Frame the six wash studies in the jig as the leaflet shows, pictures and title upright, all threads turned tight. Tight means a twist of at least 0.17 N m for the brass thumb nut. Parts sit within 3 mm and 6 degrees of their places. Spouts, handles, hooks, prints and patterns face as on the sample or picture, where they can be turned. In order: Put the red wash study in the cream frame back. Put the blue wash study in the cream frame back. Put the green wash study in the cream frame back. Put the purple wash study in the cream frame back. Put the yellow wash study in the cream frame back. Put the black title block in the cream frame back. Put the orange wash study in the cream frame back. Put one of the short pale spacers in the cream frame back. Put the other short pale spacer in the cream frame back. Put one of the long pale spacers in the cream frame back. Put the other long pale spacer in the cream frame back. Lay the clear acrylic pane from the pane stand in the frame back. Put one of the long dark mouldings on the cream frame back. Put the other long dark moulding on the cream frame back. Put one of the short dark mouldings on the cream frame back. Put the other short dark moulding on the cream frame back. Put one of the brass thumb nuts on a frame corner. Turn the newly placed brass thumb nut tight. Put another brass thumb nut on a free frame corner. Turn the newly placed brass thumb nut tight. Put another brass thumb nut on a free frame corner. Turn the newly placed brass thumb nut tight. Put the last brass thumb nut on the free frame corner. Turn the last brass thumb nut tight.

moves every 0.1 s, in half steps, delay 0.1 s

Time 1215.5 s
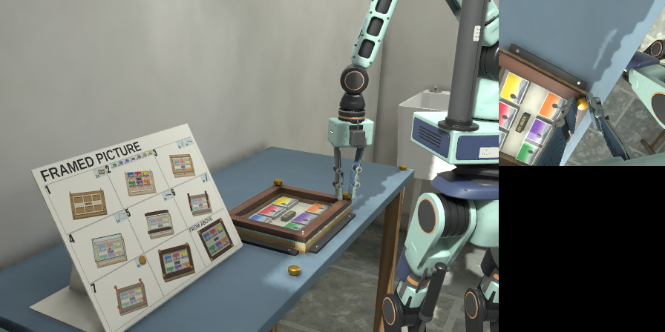C516 R565609576499600501597501525022e598458573

hold
hold
hold
hold
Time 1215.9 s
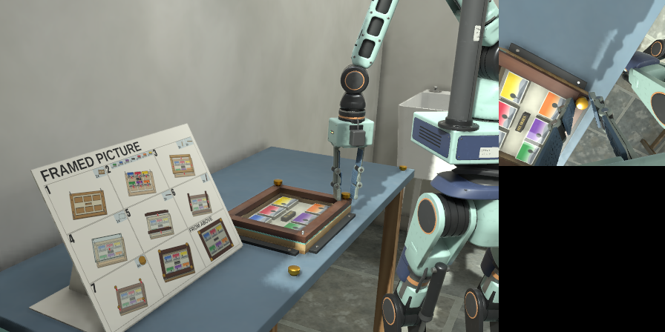C516 R565609576499600500597501525032e599458573

R500502502500500500490
R500502502500500500490
R498502500500500500490
R500500500500500500490
R500500500500500500490
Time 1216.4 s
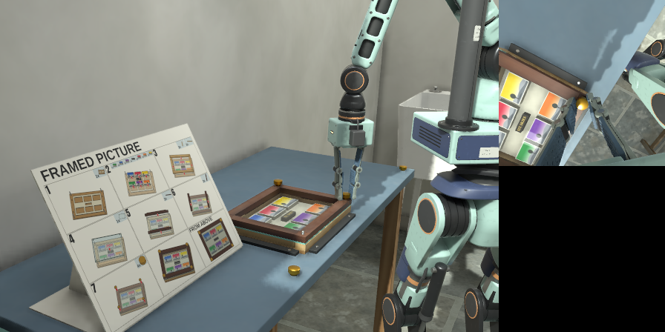C516 R565609576499600500597501525023e598458573

R500500500500500500490
hold
hold
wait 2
R500500500500500500510
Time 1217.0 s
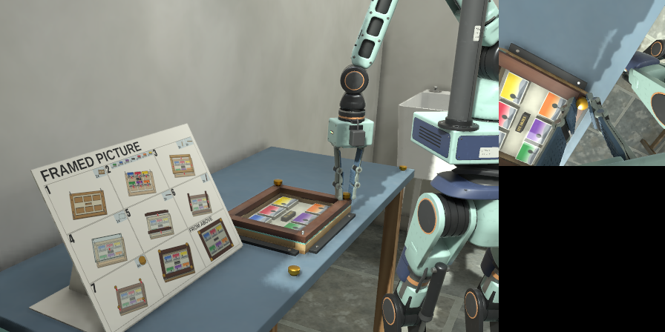C516 R565609576499600500597501525022e598458573

hold
hold
hold
R500502500500500500480
